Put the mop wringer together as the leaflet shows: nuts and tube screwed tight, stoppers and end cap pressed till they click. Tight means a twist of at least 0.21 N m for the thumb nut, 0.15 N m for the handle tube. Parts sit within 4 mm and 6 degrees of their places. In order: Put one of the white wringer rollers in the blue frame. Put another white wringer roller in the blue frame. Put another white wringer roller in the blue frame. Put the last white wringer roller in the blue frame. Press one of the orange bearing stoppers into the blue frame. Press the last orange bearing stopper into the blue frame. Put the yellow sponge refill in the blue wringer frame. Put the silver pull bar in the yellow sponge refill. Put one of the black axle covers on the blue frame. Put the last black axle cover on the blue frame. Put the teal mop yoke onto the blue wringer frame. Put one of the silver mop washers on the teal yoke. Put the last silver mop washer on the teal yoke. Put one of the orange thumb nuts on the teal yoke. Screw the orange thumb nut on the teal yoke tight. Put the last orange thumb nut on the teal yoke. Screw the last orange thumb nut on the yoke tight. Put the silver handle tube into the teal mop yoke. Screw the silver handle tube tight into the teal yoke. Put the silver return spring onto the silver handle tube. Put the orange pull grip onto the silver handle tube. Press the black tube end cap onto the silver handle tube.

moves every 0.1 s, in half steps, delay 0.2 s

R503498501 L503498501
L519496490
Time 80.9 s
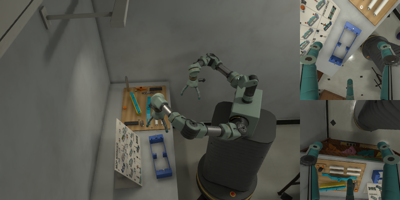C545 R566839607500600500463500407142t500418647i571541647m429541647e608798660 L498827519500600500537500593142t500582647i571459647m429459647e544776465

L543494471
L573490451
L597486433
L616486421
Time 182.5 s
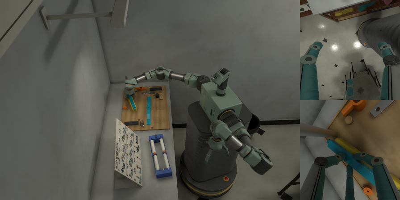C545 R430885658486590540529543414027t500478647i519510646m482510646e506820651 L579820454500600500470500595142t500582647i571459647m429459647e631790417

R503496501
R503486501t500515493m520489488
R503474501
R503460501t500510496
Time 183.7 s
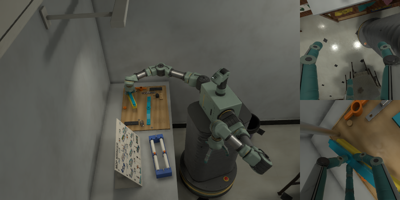C545 R434872650486591540529542414019t500486643i518508645m484508645e507811653 L579820455500600500470500595142t500582647i571459647m429459647e631790417

R552466362
R543464359
R535464357
R526462355
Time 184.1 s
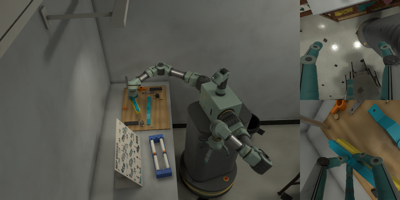C545 R441867630486591540529542414019t500486643i518508645m484508645e506808651 L579820454500600500470500595142t500582647i571459647m429459647e631790417

R526462355
R528462357
R531464359i478491487m521492488
R532470371
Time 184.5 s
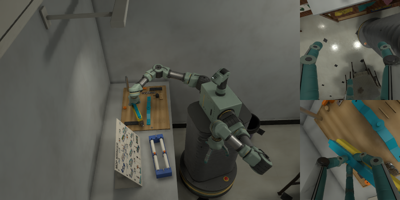C545 R446861602486591540529542414019t500486643i518508645m484508645e499802633 L579820454500600500470500595142t500582647i571459647m429459647e631790417

R532476385
R529492409e492486423
R522506432e496496443
R513510462e496502462
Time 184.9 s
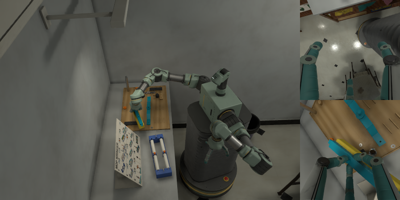C545 R451857582486591540529542414019t500486643i518508645m484508645e497799618 L579820454500600500470500595142t500582647i571459647m429459647e631790417

hold
R503500498
hold
hold
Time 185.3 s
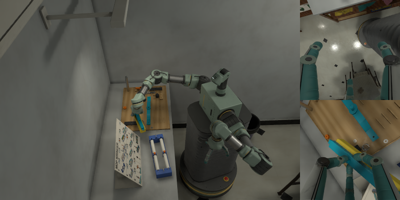C545 R452859576486591540529542414018t500486643i518508645m484508645e496799614 L579820454500600500470500595142t500582647i571459647m429459647e631790417

hold
hold
Ri477492487m521492488
R502498506
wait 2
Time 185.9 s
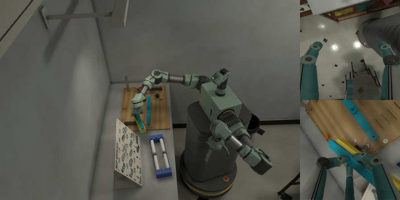C545 R453859576486591540529542414018t500486643i518508645m484508645e496799614 L579820454500600500470500595142t500582647i571459647m429459647e631790417

hold
hold
B496503500
B487510499
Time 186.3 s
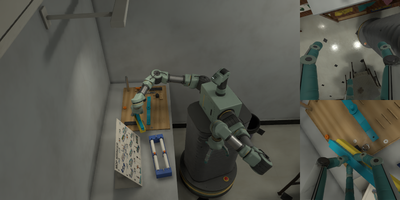C545 R453859577486591540529542414018t500486643i518509645m484508645e496799614 L579820454500600500470500595142t500582647i571459647m429459647e631790417

Rm522493488 B474519499
B465525499
B462527499
B466524499
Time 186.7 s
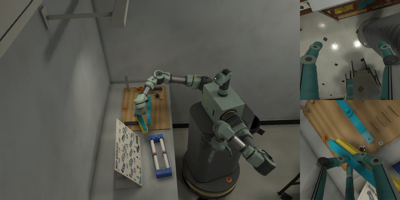C545 R460860575487591540529542414018t500486643i518509645m484508645e503798613 L586820452501600500470500595142t500582647i571459647m429459647e638790415

B477517499
B491507499
hold
hold
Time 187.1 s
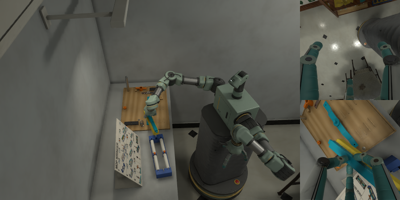C545 R478857569486590540528543414018t500487643i518509645m484509645e520799607 L604820446499600501470499595142t500582647i571459647m429459647e653790409

hold
hold
hold
hold
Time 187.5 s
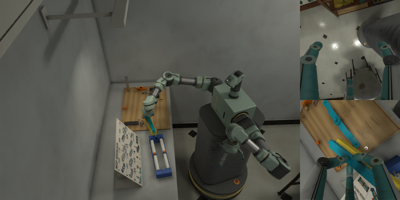C545 R474860571487591540529542414018t500487643i518509645m484509645e520799607 L600820447501600500470500596142t500582647i571459647m429459647e653790409

Ri476493487m522493488
hold
hold
hold
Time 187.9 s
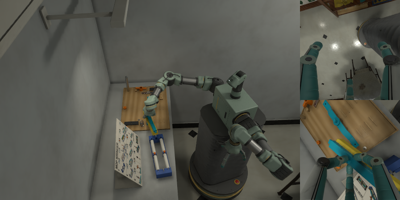C545 R476859570487591540529542414018t500487643i517509645m484509645e520799607 L602820447500600500470500595142t500582647i571459647m429459647e653790409

R504494502
hold
R503496501
R505494489
